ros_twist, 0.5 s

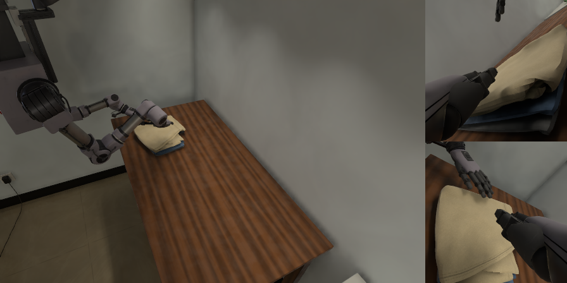R 491 -151 153, -2 -3 -100, 60 80 -4, 30, tips 55 104 74, 30 143 96, 5 154 102, -20 144 98, -44 122 85. L 518 170 25, 26 -30 -92, -61 69 -39, 29, tips 55 -104 75, 30 -143 97, 5 -154 102, -20 -145 98, -44 -122 85. Base. Camera 15 -1137 1015, 50 58 -64, 78 -63 4

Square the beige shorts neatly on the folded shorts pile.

right_twist: {linear: {x: 0.000, y: 0.000, z: 0.000}, angular: {x: 0.00, y: 0.00, z: 0.00}}
right_gripper: {position: 0.029}
right_thumb: {thumb_x: 0.000, thumb_y: 0.000, thumb_z: 0.000}
right_index: {index_x: 0.000, index_y: 0.000, index_z: 0.000}
right_middle: {middle_x: 0.000, middle_y: 0.000, middle_z: 0.000}
right_ring: {ring_x: 0.000, ring_y: 0.000, ring_z: 0.000}
right_little: {little_x: 0.000, little_y: 0.000, little_z: 0.000}
left_twist: {linear: {x: 0.024, y: -0.004, z: -0.016}, angular: {x: -0.05, y: -0.06, z: -0.02}}
left_gripper: {position: 0.029}
left_thumb: {thumb_x: 0.000, thumb_y: 0.000, thumb_z: 0.000}
left_index: {index_x: 0.000, index_y: 0.000, index_z: 0.000}
left_middle: {middle_x: 0.000, middle_y: 0.000, middle_z: 0.000}
left_ring: {ring_x: 0.000, ring_y: 0.000, ring_z: 0.000}
left_little: {little_x: 0.000, little_y: 0.000, little_z: 0.000}
cmd_vel: {linear: {x: 0.000, y: 0.000}, angular: {z: 0.000}}
